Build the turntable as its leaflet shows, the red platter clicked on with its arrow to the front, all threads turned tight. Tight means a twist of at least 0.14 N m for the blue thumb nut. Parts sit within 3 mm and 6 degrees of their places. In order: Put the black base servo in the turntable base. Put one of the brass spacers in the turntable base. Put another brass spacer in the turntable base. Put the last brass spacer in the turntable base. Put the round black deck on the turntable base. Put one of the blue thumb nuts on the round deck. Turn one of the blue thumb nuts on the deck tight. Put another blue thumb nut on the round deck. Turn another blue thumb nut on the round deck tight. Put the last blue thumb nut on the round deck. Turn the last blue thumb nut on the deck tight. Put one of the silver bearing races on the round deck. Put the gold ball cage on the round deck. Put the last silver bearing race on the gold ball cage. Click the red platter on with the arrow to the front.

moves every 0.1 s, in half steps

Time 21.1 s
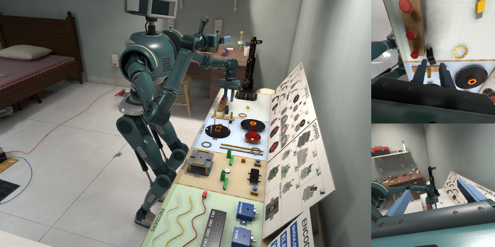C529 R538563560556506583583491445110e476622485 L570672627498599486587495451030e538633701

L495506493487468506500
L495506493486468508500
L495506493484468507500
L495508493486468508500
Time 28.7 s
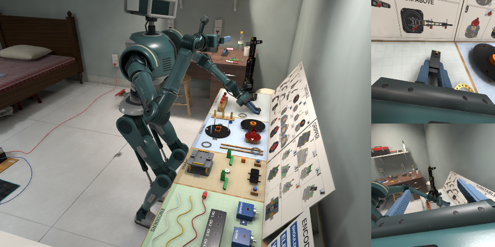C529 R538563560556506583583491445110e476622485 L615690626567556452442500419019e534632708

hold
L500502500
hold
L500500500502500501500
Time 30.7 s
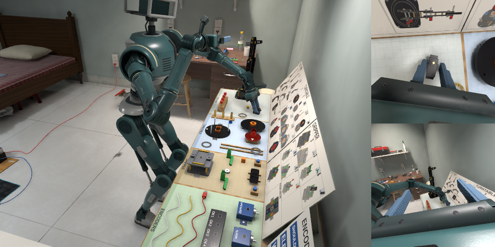C529 R538563560556506583583491445110e476622485 L616688625536590474442500419027e549617694

hold
hold
hold
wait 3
L500482500500504500500
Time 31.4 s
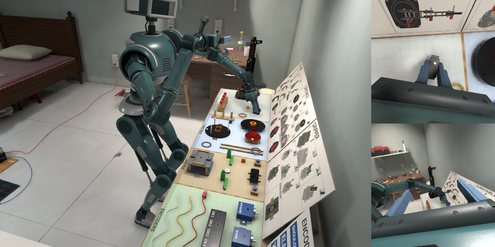C529 R538563560556506583583491445110e476622485 L616688625536590474442500419019e549617694

L501458498500510500500
L499430497500518500500
L494412494500524500500
L483408486500530500500
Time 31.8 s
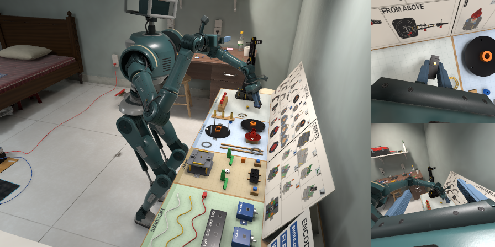C529 R539563560556506583583491445110e476622485 L616674624532590470432500426019e549612697

L468420475500534500500
L449446457500534500500
L430470441500534500500
L421490433500532500500
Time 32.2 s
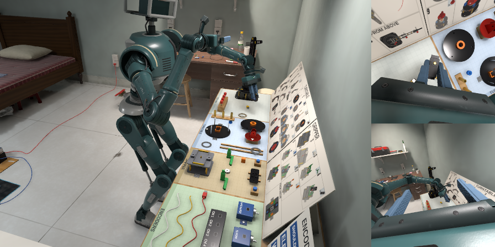C529 R538563560556506583583491445110e476622485 L605662615524590463416501446019e550608698

L419498432500530500500
L416502433499530502500
L416502433499530502500
L416500433500530500500
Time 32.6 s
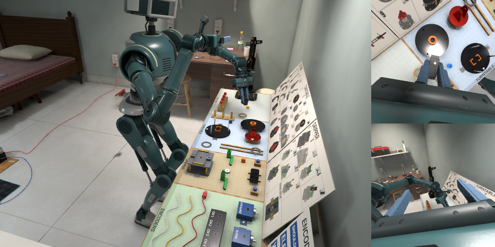C529 R539563560556506583583491445110e476622485 L587661601515590458406500467019e551609694

L416500433500530500500e516500461
L418500434500530500500
L418500434500530500500
L416500433499530502500
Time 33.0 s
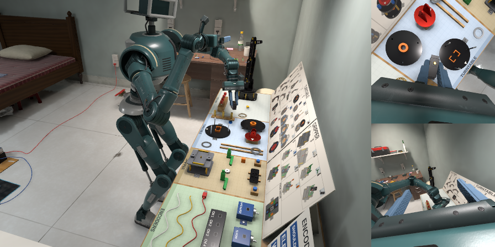C529 R538563560556506583583491445110e476622485 L568661586505590457401501489019e555610685

L418502434499530502500
L426516444500532500500
L437534452500534500500
L454558467500532500500
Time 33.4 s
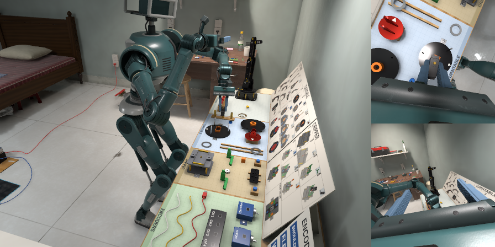C529 R538563560556506583583491445110e476622485 L552665574494590457401500514019e557614673

L474570481500528500500
L488560493497520501500
L496542500498512499500
L500520500500506500500
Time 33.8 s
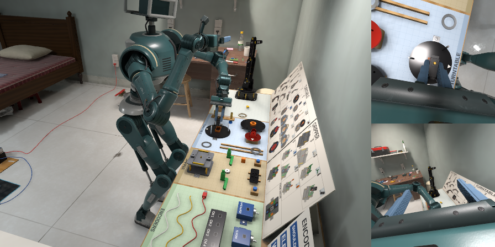C529 R539563560556506583583491445110e476622485 L548678571487590458405500530019e555620670

L500506500
hold
hold
L502516501
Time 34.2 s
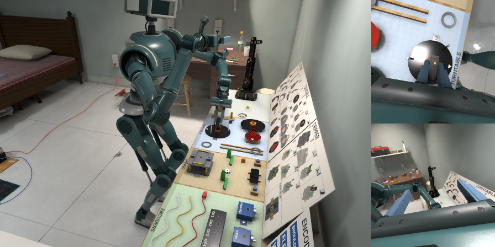C529 R538563560556506583583491445110e476622485 L548679571486590458405500531019e555620669

L503530502
L501526503
L500514500501500498500
L500508500
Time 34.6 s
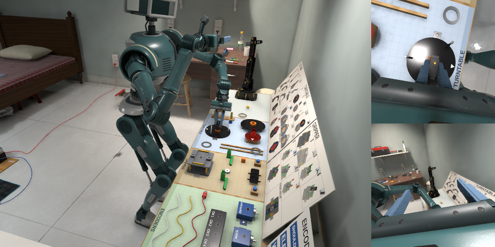C529 R539563560556506583583491445110e476622485 L549684571487590458405500531019e554623669

L500506500
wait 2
L502502501
L500500500
hold
L502500501
L502502501
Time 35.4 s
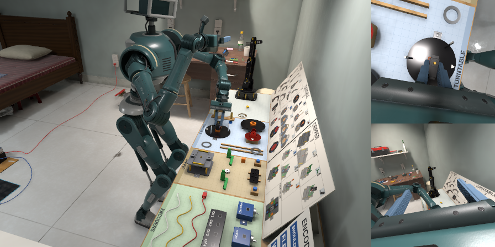C529 R538563560556506583583491445110e476622485 L549684571487590458405500531019e554623669

hold
L500502500
L500504500
hold
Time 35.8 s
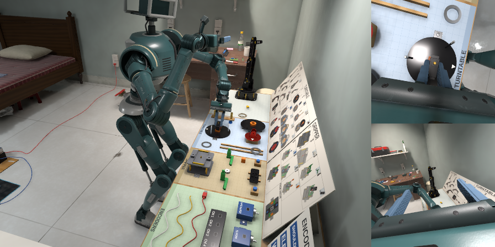C529 R538563560556506583583491445110e476622485 L549685571487590459405500531019e554623669

hold
hold
L500506500
L500512500
hold
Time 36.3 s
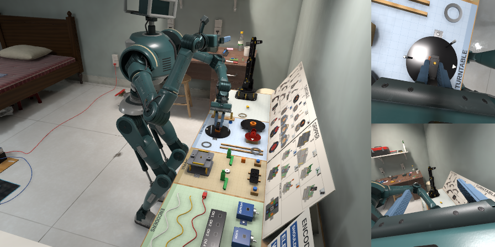C529 R538563560556506583583491445110e476622485 L549686571487590459405500531019e554624669

hold
hold
L500500500500500500510
L500500500500500500509
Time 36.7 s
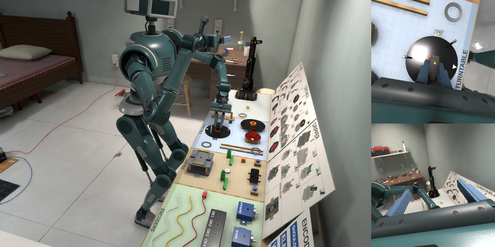C529 R538563560556506583583491445110e476622485 L549686571487590459405500531023e554624669

hold
hold
L498488499
L498468499
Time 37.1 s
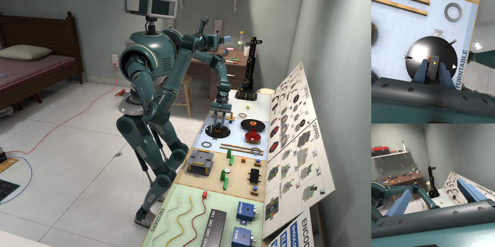C529 R539563560556506583583491445110e476622485 L549685571487590459405500531028e554623669

L501448503500496500500e511468504
L501434505500490500500
L500440523502484501500
L500460556504476500500
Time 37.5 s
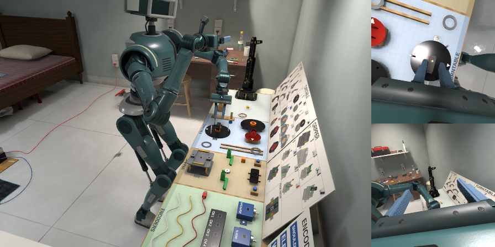C529 R538563559556506583583491445110e476622485 L549673574490590458403500524028e556617672

L500482583503472499500
L499494598503472499500
L498500603503472502500
L500502604503472502500
